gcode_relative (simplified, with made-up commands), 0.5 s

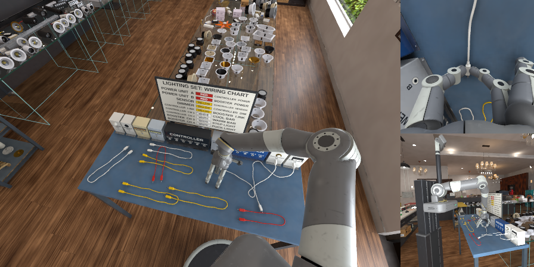R 371 473 23, 2 6 -100, -92 -38 -4, 5, tips 0 -14 175, 30 109 169, 0 14 177, -30 109 169. Base. Head 48 54. Camera -11 211 969, 39 44 -81, 75 -67 0

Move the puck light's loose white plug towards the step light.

G91 G1 X6.3 Y-18.9 Z34.2 A0.0 B-0.1 C-7.7 S0.0
M100 (index) 0.0 -9.5 5.0
M100 (ring) 0.0 -9.6 5.1
